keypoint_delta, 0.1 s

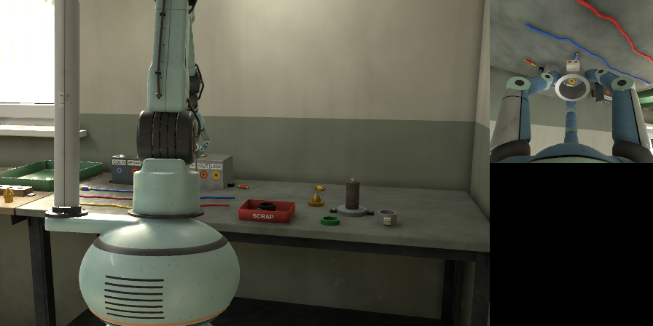R -172 245 1640, -1 88 48, -95 -15 26, 45, tips 0 -29 146, 28 16 146, -26 15 146. Base. Camera 422, 0 17 98, 100 0 0

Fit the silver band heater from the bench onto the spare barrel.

R548499487496496499526504496t500527488i466480480m534484481 B500500500
